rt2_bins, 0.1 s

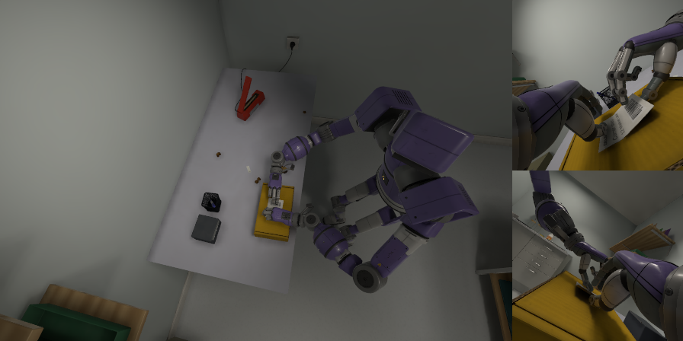R 502 -46 860, 23 72 -65, 20 62 76, 17, tips 15 29 124, 23 62 125, 7 62 125, -10 41 64. L 544 19 854, 53 -23 -81, -75 32 -58, 26, tips 19 -31 122, 24 -72 125, 6 -72 125, -10 -40 66. Base. Camera 570 347 1972, 0 -46 -89, -99 14 -8

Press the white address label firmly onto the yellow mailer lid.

0 128 127 128 128 128 128 204 128 128 129 128 128 128 128 128 128 128 128 128 128 128 128 128 128 128 114 128 130 128 128 128 128 128 128 128 128 128 128 128 128 128
